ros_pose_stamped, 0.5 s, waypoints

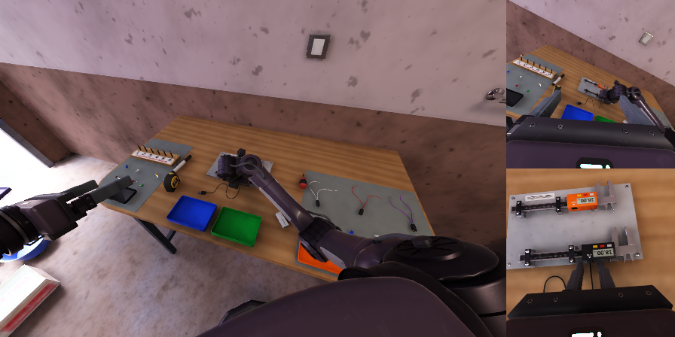R 592 -160 29, 36 -29 -88, -63 -78 0, 26. L 458 177 325, 71 -61 -35, -52 -79 33, 110. Camera 130 -29 609, 64 -26 -72, -37 -93 0
right_pose: {position: {x: 0.5921, y: -0.1595, z: 0.0287}, orientation: {x: 0.915, y: -0.323, z: 0.227, w: 0.081}}
right_gripper: {position: 0.0263}
left_pose: {position: {x: 0.4585, y: 0.1774, z: 0.3245}, orientation: {x: 0.808, y: -0.142, z: 0.493, w: 0.290}}
left_gripper: {position: 0.1100}

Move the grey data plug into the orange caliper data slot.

right_pose: {position: {x: 0.5927, y: -0.1601, z: 0.0270}, orientation: {x: 0.914, y: -0.323, z: 0.230, w: 0.084}}
right_gripper: {position: 0.0003}
left_pose: {position: {x: 0.4586, y: 0.1775, z: 0.3244}, orientation: {x: 0.808, y: -0.143, z: 0.493, w: 0.289}}
